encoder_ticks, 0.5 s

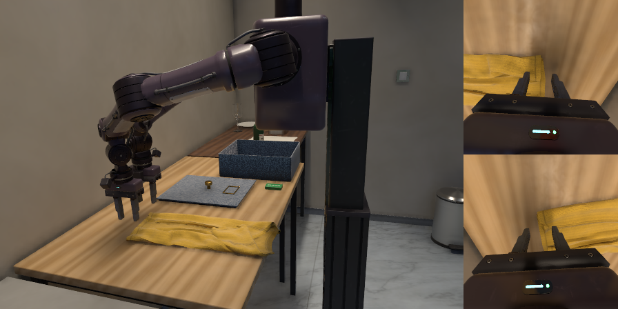R joints 82 5 -117 55 -62 9 59, 555 -51 857, -2 2 -100, -100 7 2, 45. L joints 77 13 -105 59 -68 -1 44, 548 85 857, -2 -2 -100, 100 -7 -2, 45. Torso joints 822. Base. Camera -33 984 1333, 24 -93 -27, -97 -24 -4
2978,2104,719,2679,1342,2153,2716,45,2926,2196,848,2724,1277,2042,2546,45,822,0,0,2048

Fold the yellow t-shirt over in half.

2893,2024,676,2497,1372,2208,2651,45,2861,2120,818,2561,1315,2082,2480,45,822,0,0,2048
